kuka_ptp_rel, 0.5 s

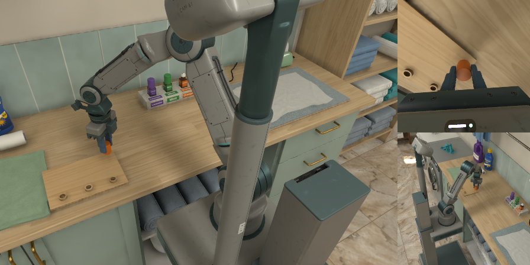R joints -7 31 31 105 -20 49 4, 487 254 59, 1 1 -100, 69 -73 -1, 30. Torso joints 523. Base. Camera -323 397 778, 64 -41 -64, -51 -86 4

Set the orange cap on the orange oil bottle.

PTP_REL {A1 11.66, A2 -1.35, A3 -0.34, A4 -4.53, A5 2.58, A6 5.29, A7 -14.66}
GRIP(0.2)
